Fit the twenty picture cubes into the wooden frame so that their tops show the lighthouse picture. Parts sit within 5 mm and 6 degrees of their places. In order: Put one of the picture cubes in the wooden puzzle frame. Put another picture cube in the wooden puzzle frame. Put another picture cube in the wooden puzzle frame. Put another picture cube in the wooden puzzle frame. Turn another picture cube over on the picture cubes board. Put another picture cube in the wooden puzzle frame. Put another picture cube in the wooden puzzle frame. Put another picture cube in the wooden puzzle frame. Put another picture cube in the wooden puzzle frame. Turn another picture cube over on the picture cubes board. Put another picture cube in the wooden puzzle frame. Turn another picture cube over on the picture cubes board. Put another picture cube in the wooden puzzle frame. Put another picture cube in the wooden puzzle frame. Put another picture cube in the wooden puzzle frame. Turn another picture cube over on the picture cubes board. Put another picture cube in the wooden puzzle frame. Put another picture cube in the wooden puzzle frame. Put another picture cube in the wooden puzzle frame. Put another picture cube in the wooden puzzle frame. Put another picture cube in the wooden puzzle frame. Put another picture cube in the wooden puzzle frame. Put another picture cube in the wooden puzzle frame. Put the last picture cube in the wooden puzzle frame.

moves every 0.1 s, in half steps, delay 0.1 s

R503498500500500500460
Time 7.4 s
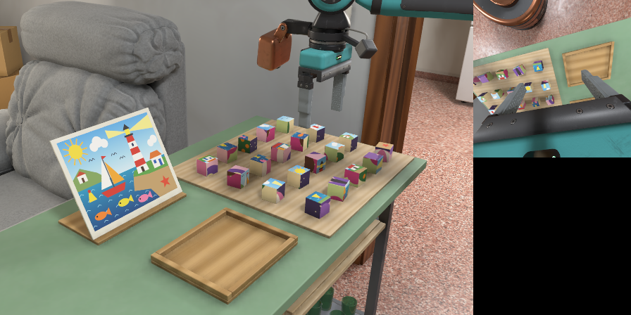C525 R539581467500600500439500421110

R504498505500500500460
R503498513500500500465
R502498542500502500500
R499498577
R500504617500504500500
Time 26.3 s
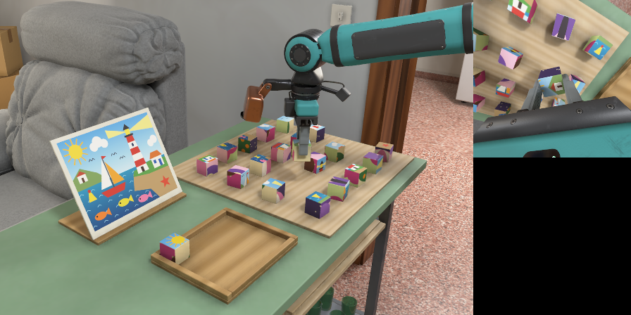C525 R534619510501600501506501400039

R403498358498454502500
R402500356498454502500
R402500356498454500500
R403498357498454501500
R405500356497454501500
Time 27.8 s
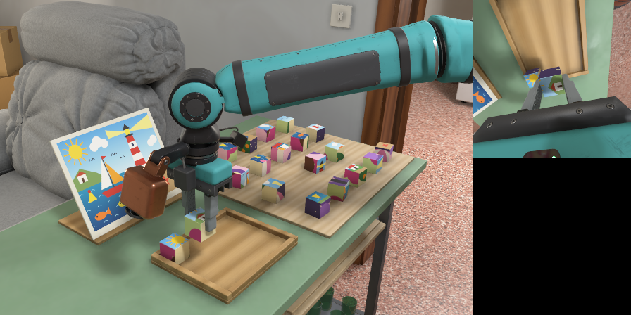C525 R483622435500600500579500438039

R495518491
R500514497
R503508500
hold
hold
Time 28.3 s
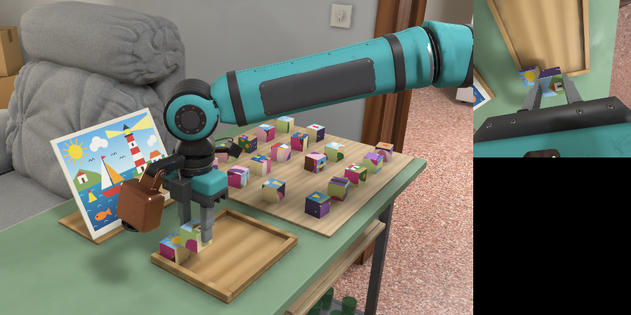C525 R482625434500600500579500439039

R501498502
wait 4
R504496502
R505496504
hold
hold
hold
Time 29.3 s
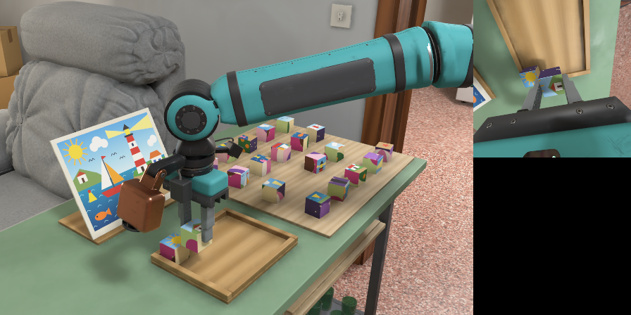C525 R482626435500600500579500439039

hold
R503506500
R503516500
R503536500
R503550500
R503556500
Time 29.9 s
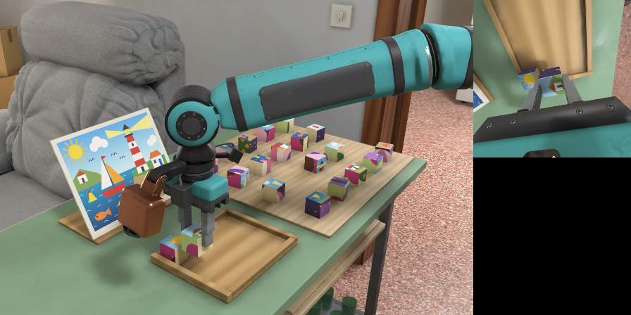C525 R482630435500600500579500439039

R503550500
R502538499
R500526500
R497514500
hold
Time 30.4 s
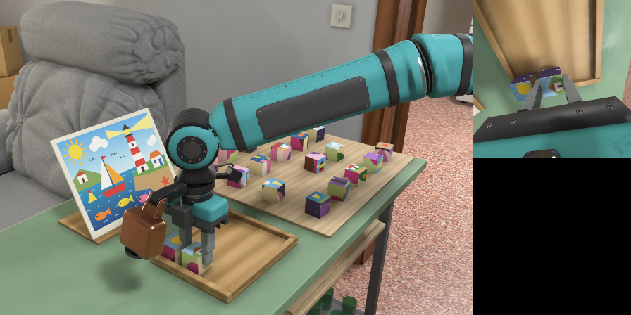C525 R482639434500600500579500439039

hold
R500498500
hold
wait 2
R503496500498500501510
R503496500498500501504
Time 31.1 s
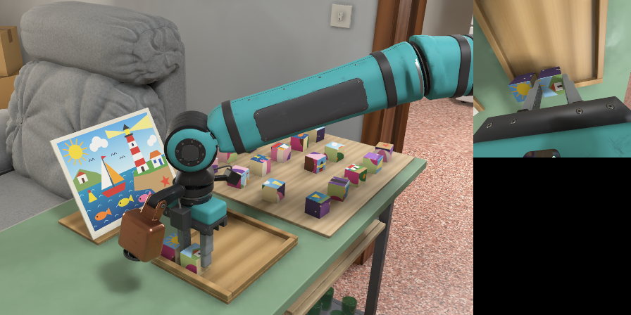C525 R482639434500600500579500439048

hold
R503488500
R503474500
R503446500
R505422504
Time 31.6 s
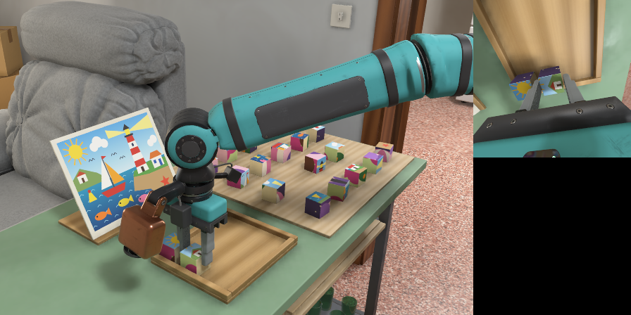C525 R482634434500600500579500439043

R517414512
R535422526
R565446551500502500500
R593468572
R612486590500504500500
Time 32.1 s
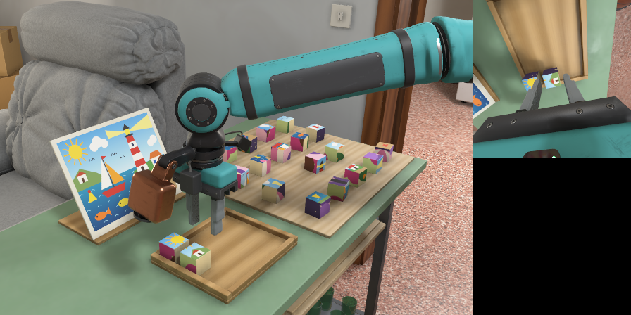C525 R490623441500600499579500439043

R625492598502504499500
R630496604502506499500
R632498605502506499500
R634498605
R632498604500504500500
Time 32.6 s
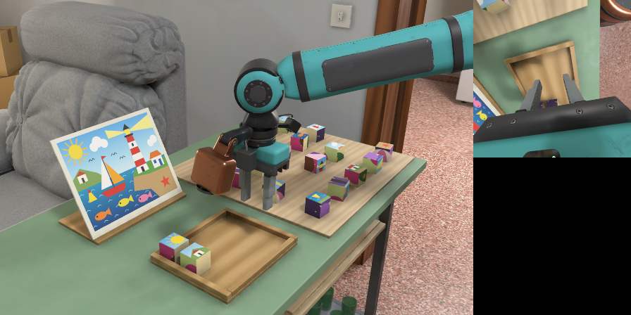C525 R515622462500600500577500436043

R631498604500504500500
R626500600502506499500
R613504590
R598508577502504499500
R571514557
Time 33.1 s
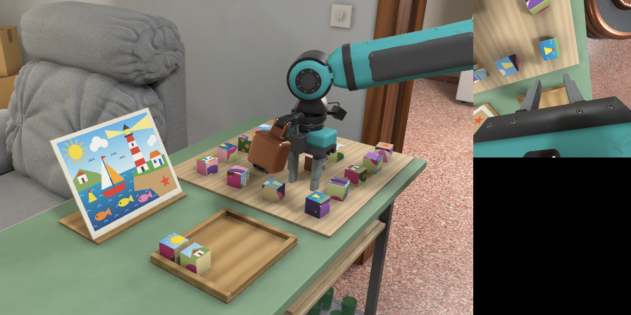C525 R539623481500600499575500434043

R550518538
R527520521
R515520511
R505516503
R503512500
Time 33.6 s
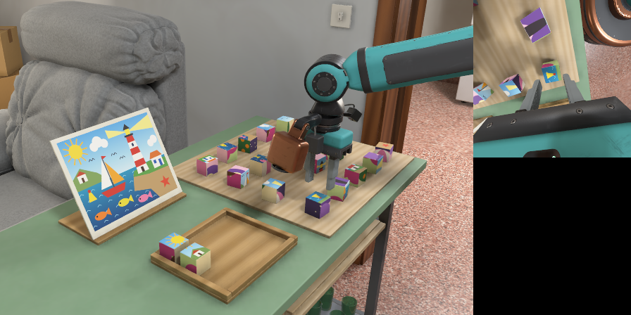C525 R545627486500600500575499433043

hold
R501502499
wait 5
R501500499
hold
hold
